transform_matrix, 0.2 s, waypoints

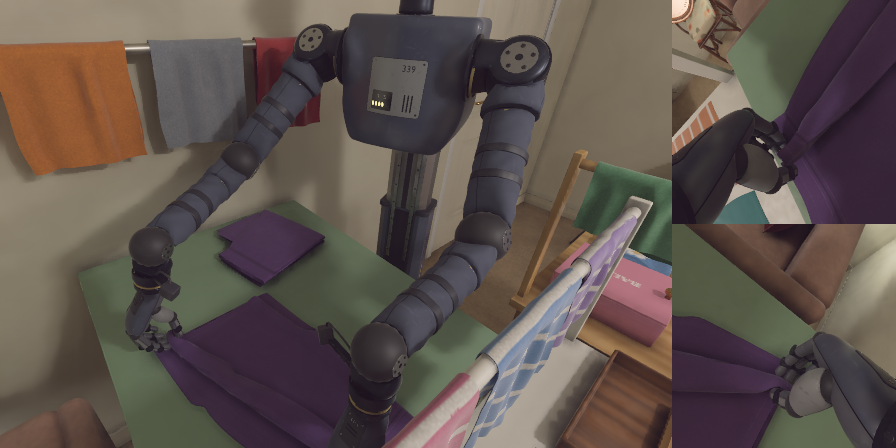R 612 -252 841, -37 14 -92, 86 -32 -40, 16, tips 15 31 125, 21 63 125, 4 62 125, -12 62 121, -28 63 109. L 606 199 843, -35 23 -91, -89 22 40, 17, tips 15 -31 125, 21 -63 126, 4 -63 125, -12 -62 122, -28 -64 109. Base. Camera 878 284 1441, -74 -41 -53, -50 87 3
right matrix: 0.344 0.862 -0.373 0.612 0.939 -0.315 0.138 -0.252 0.001 -0.398 -0.918 0.841; gripper: 0.016; thumb: 0.015 0.031 0.125; index: 0.021 0.063 0.125; middle: 0.004 0.062 0.125; ring: -0.012 0.062 0.121; little: -0.028 0.063 0.109
left matrix: -0.293 -0.889 -0.352 0.606 -0.947 0.220 0.232 0.199 -0.129 0.402 -0.907 0.843; gripper: 0.017; thumb: 0.015 -0.031 0.125; index: 0.021 -0.063 0.126; middle: 0.004 -0.063 0.125; ring: -0.012 -0.062 0.122; little: -0.028 -0.064 0.109
base: 0.000 0.000 0.000

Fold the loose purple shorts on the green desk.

right matrix: 0.344 0.863 -0.370 0.613 0.939 -0.316 0.138 -0.252 0.002 -0.395 -0.919 0.842; gripper: 0.032; thumb: 0.015 0.024 0.125; index: 0.021 0.070 0.125; middle: 0.004 0.070 0.125; ring: -0.012 0.071 0.121; little: -0.028 0.073 0.109
left matrix: -0.293 -0.890 -0.350 0.606 -0.947 0.221 0.231 0.199 -0.128 0.399 -0.908 0.843; gripper: 0.032; thumb: 0.015 -0.023 0.124; index: 0.021 -0.070 0.125; middle: 0.004 -0.070 0.125; ring: -0.012 -0.071 0.122; little: -0.028 -0.073 0.109
base: 0.000 0.000 0.001
